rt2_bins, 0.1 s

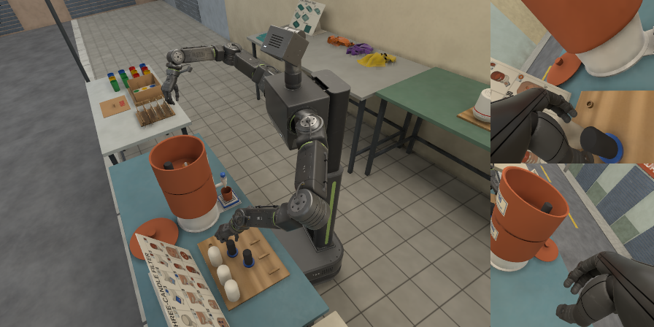R 520 -359 1185, 0 0 -100, 71 71 0, 22, tips 13 22 105, 20 57 105, 5 56 105, -8 34 56, -18 33 50. L 444 252 840, 0 0 -100, -88 47 0, 50, tips 13 -8 105, 20 -71 106, 5 -71 105, -8 -34 55, -18 -32 50. Base. Camera 456 964 1858, -13 -74 -66, -96 27 -11

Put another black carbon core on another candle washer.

0 128 128 128 128 128 128 184 128 128 128 128 128 128 128 128 128 128 128 128 128 128 128 127 127 122 128 128 128 98 128 128 128 128 128 128 128 128 128 128 128 128 128 128 128 128 128 128
